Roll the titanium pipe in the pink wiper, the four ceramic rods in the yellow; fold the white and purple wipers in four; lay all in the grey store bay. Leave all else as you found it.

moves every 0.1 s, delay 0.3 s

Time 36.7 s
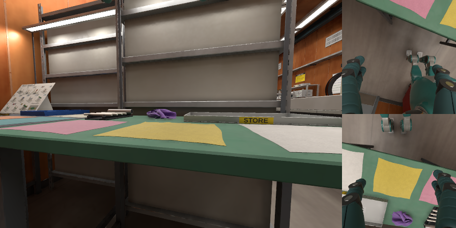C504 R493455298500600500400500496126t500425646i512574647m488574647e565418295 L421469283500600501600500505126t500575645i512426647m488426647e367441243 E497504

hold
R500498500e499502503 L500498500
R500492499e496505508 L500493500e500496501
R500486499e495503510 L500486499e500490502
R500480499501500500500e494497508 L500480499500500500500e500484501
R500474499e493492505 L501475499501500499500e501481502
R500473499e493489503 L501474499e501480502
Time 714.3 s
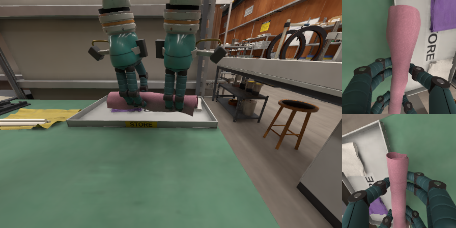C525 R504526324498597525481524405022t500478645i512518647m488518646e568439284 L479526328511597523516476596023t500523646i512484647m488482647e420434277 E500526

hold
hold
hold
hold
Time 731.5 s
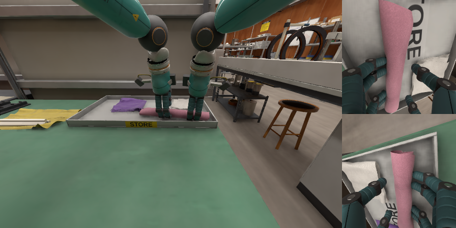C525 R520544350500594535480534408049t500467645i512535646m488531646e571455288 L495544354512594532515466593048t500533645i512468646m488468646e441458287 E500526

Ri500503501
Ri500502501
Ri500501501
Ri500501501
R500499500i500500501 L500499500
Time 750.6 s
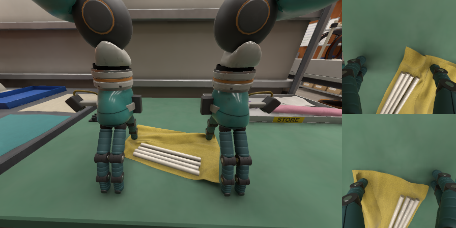C526 R527549298504600501500501400126t500428646i512572647m488572647e586453280 L475549299497600499500501600126t500571647i512429647m488428647e424443280 E500526

R501502500 L499502500
hold
hold
hold
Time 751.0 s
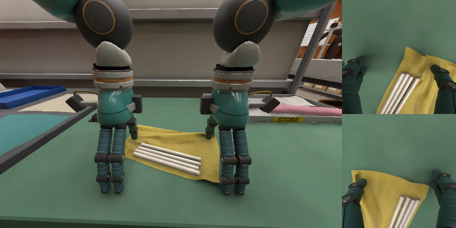C526 R527549298504600500500500400126t500427645i512572647m488571646e586453280 L475549299496600499500501600126t500572646i512429647m488428647e424443280 E500526

R500499500t500509501i500492500m500491500 L500499500t500491500i500508500m500508500
R500496500t500513500i500488500m500487500 L500495500t500488500i500512500m500512500
R500492500i500489500m500488500 L500491500t500489500i500511500m500511500
R500489500t500508499i500489499m500488500 L500488500t500492500i500510500m500511500
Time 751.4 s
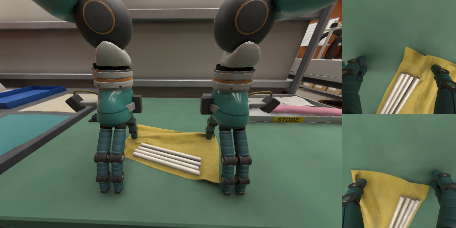C526 R527549298504600500500500400126t500427645i512571647m488571646e586453279 L475549299496600499500501600126t500573646i512429647m488428647e424443280 E500526

R500488499t500505500i500489500m500488500 L500487500t500494500i500511500m500511500
R500488500t500505500i500489500m500488500 L500487500499501500500t500495500i500511500m500511500
R500488501500501500500t500506500i500488500m500488500 L501488502499503500500t500494500i500511500m500511500
R499489502499502500500t500507500i500488500m500488500 L502490505500505499500t500493500i500511500m500511500
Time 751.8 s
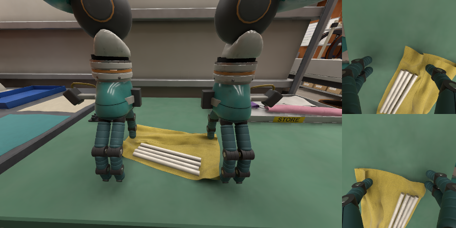C526 R527545298504600499500499400101t500440646i512558647m488557646e587451279 L475545299496600498500502600102t500560646i512441647m488441647e423441279 E500526

R499492505499502501500t500508500i500488500m500488500 L502492508500506499500t500492500i500511500m500511500
R499494509499503501500t500509500i500488500m500488500 L503494510499506499500t500492500i500511500m500512500
R499496511499503501500t500509500i500488500m500488500 L504497512499505499500t500491500i500512500m500512500
R498497512499503501500t500509500i500488500m500488500 L504498512499505499500t500491500i500512500m500512500
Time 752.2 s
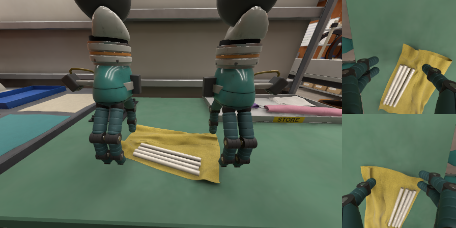C526 R527540299504600499498499400080t500447646i512544647m488543647e588448278 L475540300497600498504502600082t500553646i512455647m488455647e422439278 E500526

R498498511500503501500t500509500i500488500m500488500 L504498512499505499500t500492500i500513500m500512500
R498498512500502501500t500511500i500489500m500494500 L505498513500505499500t500489500i500513500m500513500
R498499512500502501500t500512500i500495500m500495500e495500502 L505499513500505499500t500488500i500506500m500506500
R498500512499502501500t500512500i500495500m500496500 L505500512500505499500t500488499i500505499m500506499
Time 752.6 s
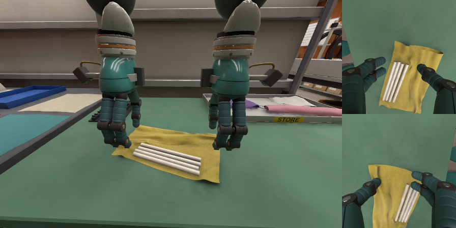C526 R526538303502600497494498400055t500457646i512530647m488529647e588449278 L477538305498600497512503599058t500543646i512468647m488468647e422440278 E500526

R498500512499502501500t500513500 L505501512500503499500t500487499
R498500512t500506498i500493498m500494498 L505501513500502499500t500496499i500506499m500505499
R498501512500501500500t500517494i500485495m500485495 L505501513t500488496i500512497m500511497
R498502512t500504499i500498499m500498499 L505502512t500498500i500500501m500500501
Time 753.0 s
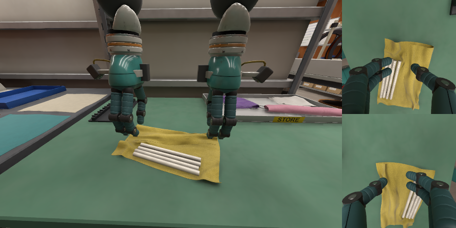C526 R525537309500600497490497401031t500472646i512520647m488520647e586450279 L479537311499600497521503598032t500528646i512479647m488479647e424444280 E500526

R498502511t500510497i500495498m500495498 L505502512t500490497i500505498m500505498
R498503511t500495503i500508503m500508503 L504502511t500501502i500494501m500495501
R498503509 L503502509m500496501
R499502506 L503503507
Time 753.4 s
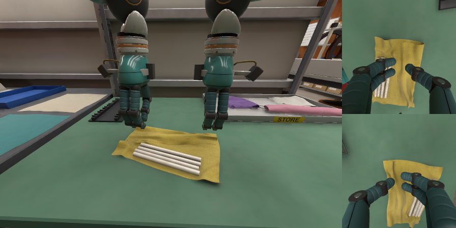C526 R524537313500600496489496401009t500485642i512511644m488511644e584451280 L481537316500600497522503598016t500519644i512487645m488486645e427446281 E500526

Li500498501
hold
Ri500501500
hold
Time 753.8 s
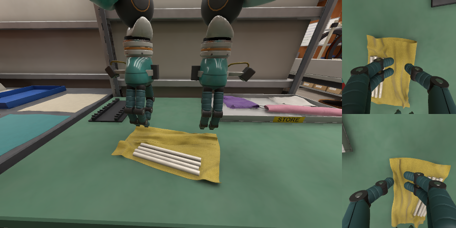C526 R524538317500600496489496401020t500481645i512518647m488518646e582453281 L482538320500600497522503598021t500520645i512482646m488482646e429448282 E500526

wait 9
R501503499t500502499i500498499m500498499 L500503501
R502505498501499500500t500509497i500493498m500493498 L500506501500499500500
R503508497501498500500t500503499i500497499m500498499 L500509501500498500500
R503510496501497500500t500509497i500493498m500493498 L500510501501498500500
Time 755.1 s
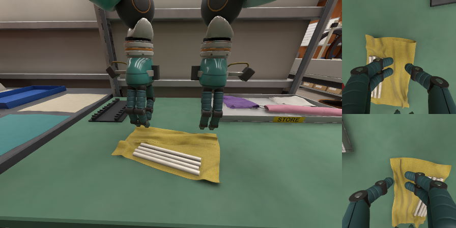C526 R524538317500600497489497401022t500480645i512519647m488519647e582453281 L482538320500600497522503598022t500520645i512481647m488481647e430448282 E500526

R503511496t500499500i500500501m500500501e501502500 L500511500501498500500
R503511497500498500500t500506498i500495499m500495499 L500511500
R501511499500498500500t500495503i500503502m500503502 L500511500500499500500
R500513499i500503501 L500511500
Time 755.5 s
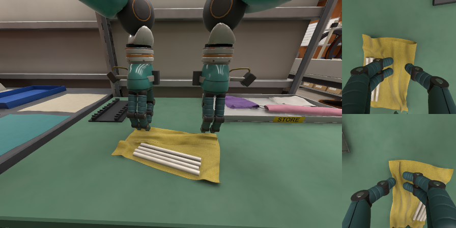C526 R525541316500600498492498400011t500486643i512514645m488514645e583454281 L482542321500600497520503598022t500520645i512481647m488481647e430450283 E500526

R500510500501499500500 L500508501
R500506500 L500506500
R500503500500500500500
hold
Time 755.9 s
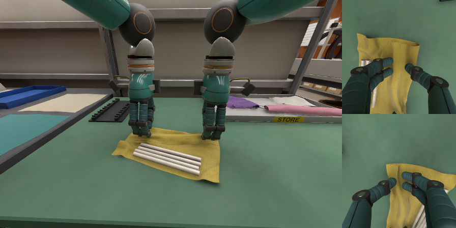C526 R525546315500600498494498400012t500485645i512514646m488514646e583457281 L482547321500600497518503598022t500520645i512481647m488481647e431453284 E500526

L500500500
hold
hold
R500501500 L500501500
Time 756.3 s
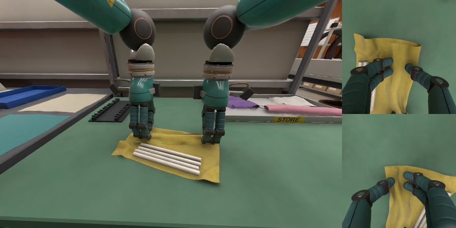C526 R525548315500600498494498400015t500483646i512516647m488515647e583458281 L482548321500600498518502598022t500520645i512481647m488481647e431454284 E500526

R500502500 L500502500
R500503500 L500503500
L500503500
Rt500499500m500501500 L500504500
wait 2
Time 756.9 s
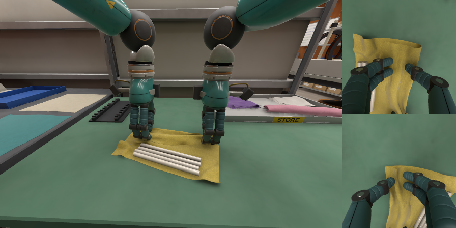C526 R525548316500600499494499400015t500484645i512516646m488515647e583458281 L482549321500600498518502598022t500520645i512481647m488481647e431454284 E500526

hold
Rt500503500i500496500m500497500 Lt500497501i500504500m500504500
Rm500496500 Li500505500m500505500
Rt500504500i500496500m500496500 L500502499t500496501i500505500m500505500
Rt500503500i500496500m500496500 Lt500496500i500505500m500505500
R501501500t500503501i500496501m500496501 Lt500495500i500505500m500505500
Rt500503501i500496501m500496501 Lt500495500i500505500m500505500
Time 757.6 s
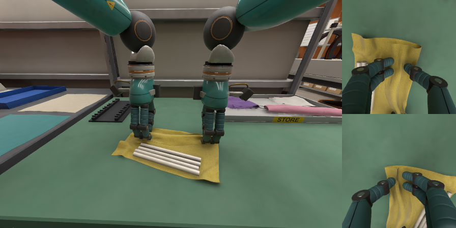C526 R525549316500600499494499400011t500485645i512513646m488513646e583458282 L483549321500600498518502598017t500517645i512484647m488483647e431454284 E500526

Rt500504500i500496500m500495500 Li500505500m500505500
Rt500505500i500494500m500494500 L499502500t500496501i500505500m500505500
Rt500505500i500494500m500494500 Lt500496501i500505500m500505500
Rt500505500m500494500 Lt500496500i500506500m500506500
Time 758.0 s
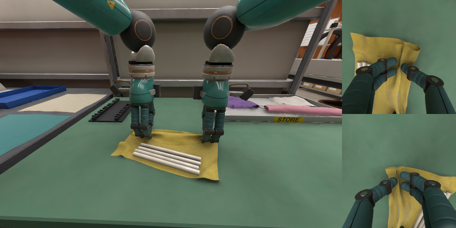C526 R525548315500600498494498400003t500489645i512509647m488509647e583458282 L483549321500600498518502598005t500511645i512489647m488489647e431454284 E500526

R500503500t500502499i500498499m500498499 Lt500494500i500506500m500506500
Rt500506497i500494497m500494497 Lt500499499i500507499m500507499
R501503501t500510495i500491496m500492496 Lt500495498i500504498m500505498
Rt500512495i500490496m500490496 Lt500491496i500507496m500508496
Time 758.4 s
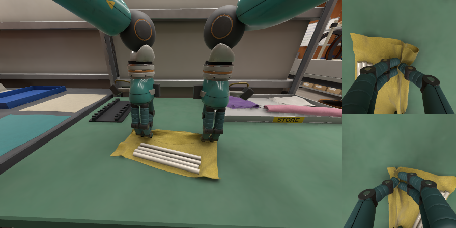C526 R525548315500600498494498400000t500492646i512506648m488505648e583458281 L483549321500600498518502598000t500508646i512493647m488492648e431454284 E500526

Lt500487495i500509496m500510496
L500502500m500510496
hold
L499503500
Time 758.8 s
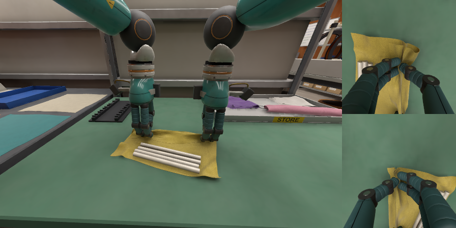C526 R525548316500600498494498400000t500492646i512505647m488505647e583458282 L483549321500600498518502598000t500508646i512495648m488494648e431454284 E500526

hold
hold
hold
hold
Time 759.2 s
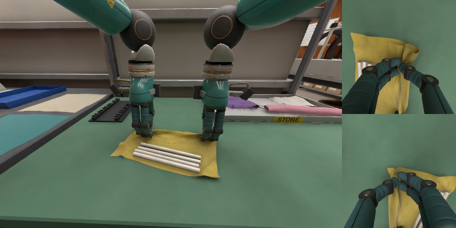C526 R525548316500600499494499400000t500492646i512505647m488504647e583458281 L483548321500600498518502598000t500507646i512495648m488494648e431454284 E500526

R500503500
hold
hold
hold
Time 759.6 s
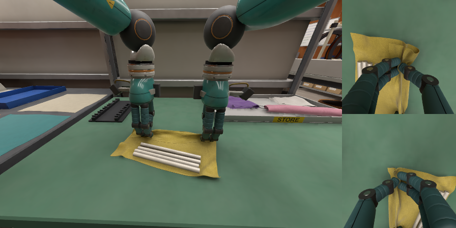C526 R525548316500600499494499400000t500492646i512505647m488504647e583458282 L483549321500600498518502598000t500507646i512495648m488494648e431454284 E500526

hold
hold
L499504500
hold
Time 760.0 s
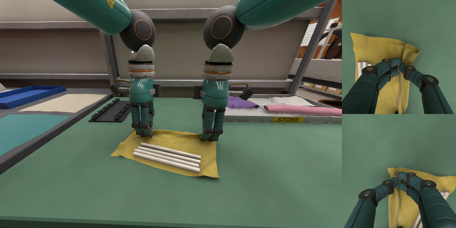C526 R525548316500600499494499400000t500493646i512505647m488504647e583458282 L483549321500600498518502598000t500507646i512495648m488494648e431454284 E500526

hold
R501500500 L499501500
R501498500 L499499500
R500495501 L500496501
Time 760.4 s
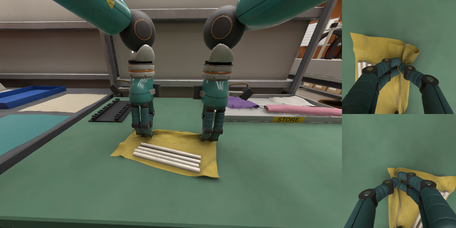C526 R525548316500600499494499400000t500493646i512505647m488504647e583458282 L483549321500600498518502598000t500507646i512495648m488494648e431454284 E500526

R500493502 L500493501
R501493503 L500493502
R501494503 L500494503
R501494504 L501494505
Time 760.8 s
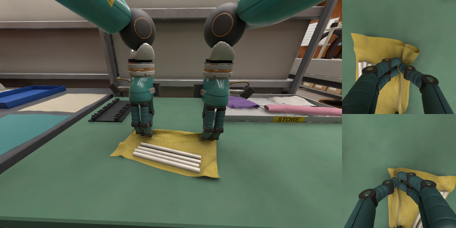C526 R525547316500600498494498400000t500493646i512505647m488504647e583457281 L483548321500600497518502598000t500507646i512495648m488494648e431454284 E500526

R501495505 L501495505
R502496504 L501496504
R502497503 L501497503
L501498502
